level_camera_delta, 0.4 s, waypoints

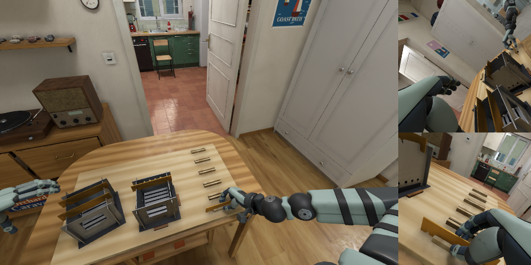R 96 597 298, -47 88 -3, -26 -10 96, 13, tips 13 27 105, 20 52 105, 5 52 105, -8 34 56. L -413 411 190, 29 91 30, -64 42 -65, 81, tips 13 22 96, 18 -101 97, 3 -102 98, -10 -102 95. Base. Camera 644, 0 63 77, 100 0 0

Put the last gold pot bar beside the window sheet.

R500500500500500500493t500505500i500496500m500495500r499500500 L500500500t500500500i500500500m500500499r500500500 B500500500
